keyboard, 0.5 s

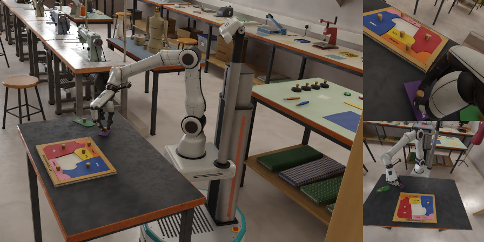R -332 869 1827, 17 96 -22, -75 -2 -66, 3, tips 21 49 176, 22 84 178, 9 63 98, -14 58 86, -30 57 78. Base. Camera 1711, 3 40 92, 100 -8 0

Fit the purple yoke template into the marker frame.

> a9 r38 s21 e9 x3
